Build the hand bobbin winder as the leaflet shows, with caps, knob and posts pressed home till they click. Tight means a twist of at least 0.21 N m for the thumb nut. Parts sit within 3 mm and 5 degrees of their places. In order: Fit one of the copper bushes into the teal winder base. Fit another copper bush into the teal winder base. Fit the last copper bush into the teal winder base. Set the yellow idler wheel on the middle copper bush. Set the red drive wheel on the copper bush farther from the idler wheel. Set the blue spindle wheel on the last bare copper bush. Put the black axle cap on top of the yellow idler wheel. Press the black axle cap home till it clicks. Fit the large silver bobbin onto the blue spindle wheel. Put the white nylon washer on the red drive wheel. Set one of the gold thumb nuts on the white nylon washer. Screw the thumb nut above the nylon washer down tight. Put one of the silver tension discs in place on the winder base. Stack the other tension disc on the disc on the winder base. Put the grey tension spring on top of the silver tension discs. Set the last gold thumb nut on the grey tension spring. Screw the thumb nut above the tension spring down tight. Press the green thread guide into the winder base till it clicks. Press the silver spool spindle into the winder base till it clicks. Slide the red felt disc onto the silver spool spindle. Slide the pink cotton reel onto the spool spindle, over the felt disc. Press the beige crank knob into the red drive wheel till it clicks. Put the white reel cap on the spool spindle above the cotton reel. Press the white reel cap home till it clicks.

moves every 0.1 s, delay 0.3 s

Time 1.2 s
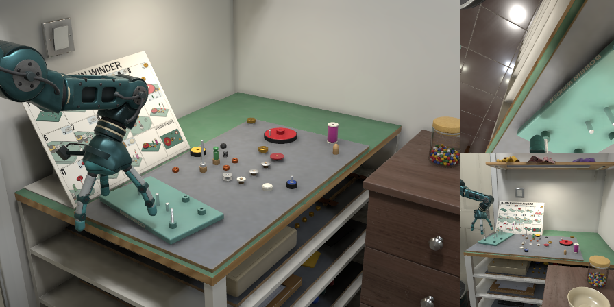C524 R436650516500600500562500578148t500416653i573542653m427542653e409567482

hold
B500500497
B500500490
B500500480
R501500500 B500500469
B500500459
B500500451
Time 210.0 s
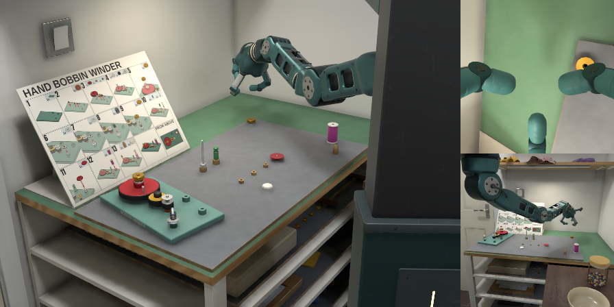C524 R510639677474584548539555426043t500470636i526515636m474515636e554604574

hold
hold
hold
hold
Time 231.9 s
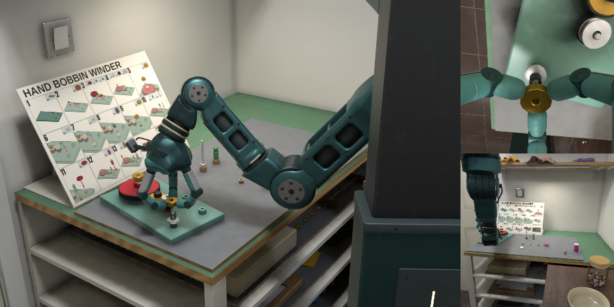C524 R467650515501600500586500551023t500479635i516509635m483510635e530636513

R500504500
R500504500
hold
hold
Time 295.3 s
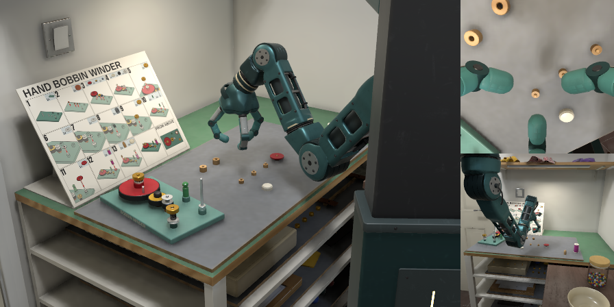C524 R506647590497600502593504465048t500468636i528516636m472516636e553636544

R533519520499508498500
R523520513500505499500
R511513506
hold
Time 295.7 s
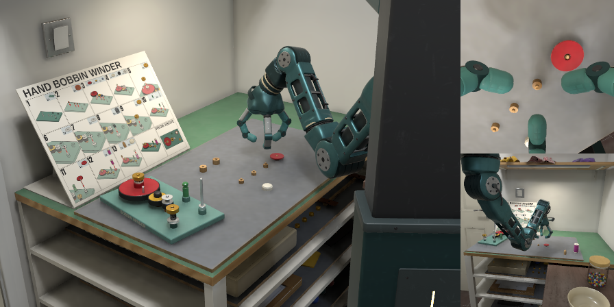C524 R524654603499600500587501451048t500468636i528516636m472516636e561637547

hold
hold
R500500500
R500502500
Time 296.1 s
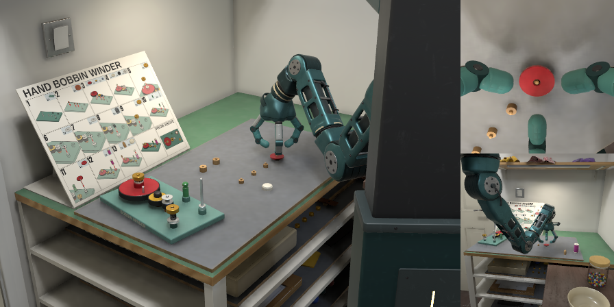C524 R528658606500600500586500448048t500468636i528516636m472516636e563639546

R500509500
R500515500500501500500
R500514500
R500508500
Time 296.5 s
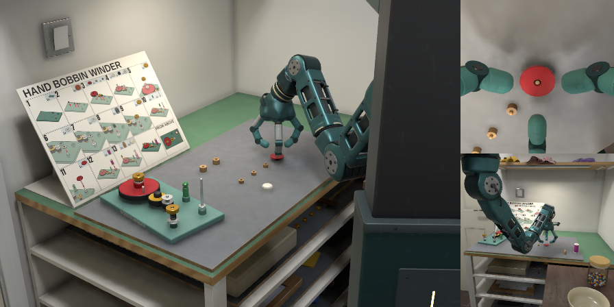C524 R528659606500600500586500449048t500468636i528516636m472516636e563639545

R500504500
hold
hold
hold
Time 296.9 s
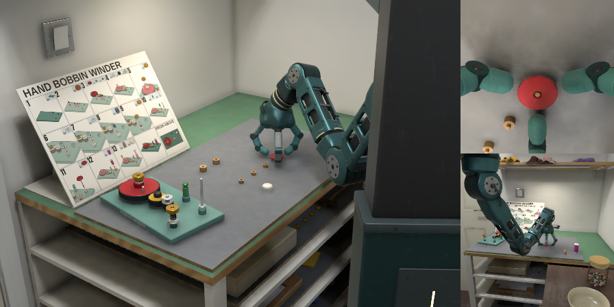C524 R528664606500600500585500448048t500468636i528516636m472516636e564640544

Rt500505500i495497500m505497500
Rt500511500i490494500m509495500
Rt500511500m510494500
Rt500504500i496498500m504498500
Rt500498499
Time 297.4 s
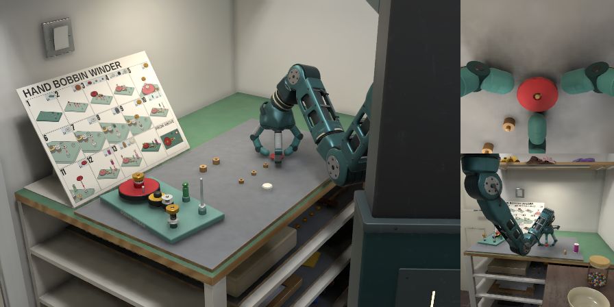C524 R528664606500600500585500448039t500472636i524514636m476514636e564640544

Rt500500498i496498497m503498497
Rt500502498i495497497m504498497
R500500500m505497497
Rt500503499
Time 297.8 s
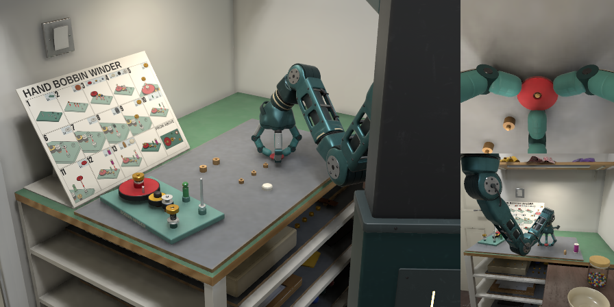C524 R528664606500600500585500448033t500475636i522512637m479512637e564640544

Rt500504498i495497498
Rm505497498
Rt500505498i494496497
hold
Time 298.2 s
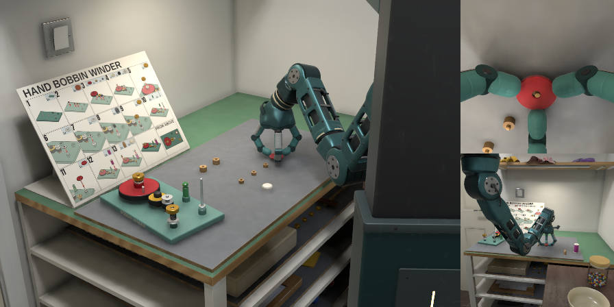C524 R528664606500600500585500448032t500475636i521512636m480512636e564640544

R500499500
R500492500e500491500
R500483500e500482500
R500477500e500477501
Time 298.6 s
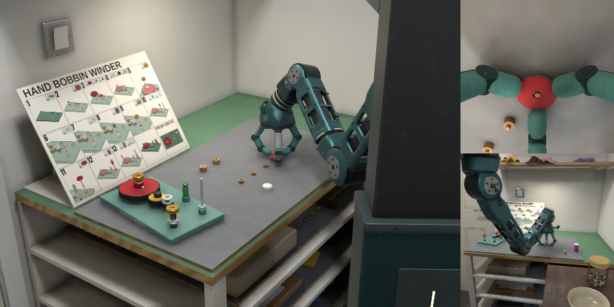C524 R528664606500600500585500448032t500475636i521512636m479512636e564640544

R500475499e499477502
R500476500e499478502
R500481500e500480500
R500489500e501484498
